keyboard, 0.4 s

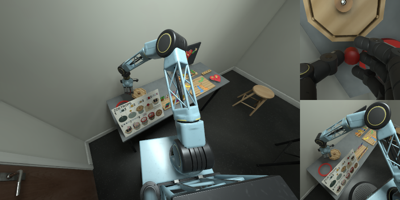R -209 785 696, 0 100 1, 6 1 -100, 24, tips 0 -22 175, 30 15 176, 0 26 179, -30 15 176. Camera 917, 0 81 59, 100 0 0

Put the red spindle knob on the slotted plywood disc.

> d56 r12 w13 q18 x15 thumb 0 -6 2 index 0 4 1 middle 0 3 1 ring 0 4 1
